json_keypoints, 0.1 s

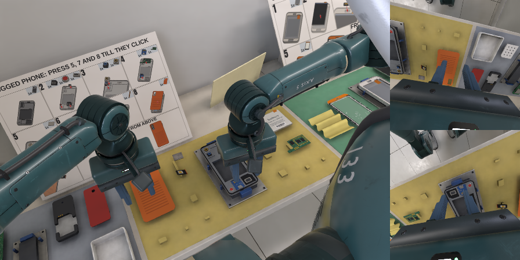R 366 -6 877, 1 0 -100, 22 98 1, 39. L 410 223 932, 0 0 -100, 9 100 0, 39. Base. Camera 39 223 1422, 66 -26 -70, -47 -87 -13
{"right": {"points": [365.0, -6.6, 997.3, 359.6, -34.7, 877.1, 372.2, 22.6, 877.5]}, "left": {"points": [409.8, 222.7, 1051.9, 412.8, 252.1, 931.9, 407.3, 193.8, 931.8]}, "base": [0.0, 0.0, 0.000]}

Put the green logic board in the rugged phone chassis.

{"right": {"points": [368.1, -20.5, 996.6, 359.8, -47.2, 876.5, 378.2, 7.0, 876.8]}, "base": [-0.1, -0.1, 0.000]}
